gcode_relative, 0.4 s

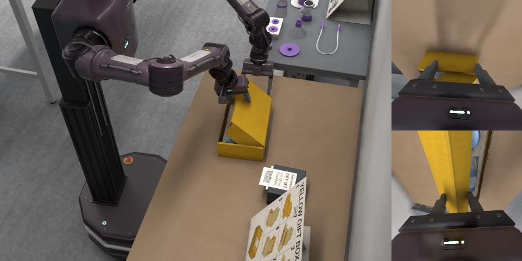R 516 9 157, 28 25 -93, -96 0 -29, 52. L 558 148 76, -1 -38 -93, 100 -1 -1, 90. Base. Camera 702 -1286 1456, -18 64 -74, 98 21 -6

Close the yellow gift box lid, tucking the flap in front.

T1 G91 G1 X-7.9 Y0.5 Z-20.4 A0.0 B-18.8 C0.0 S51.3
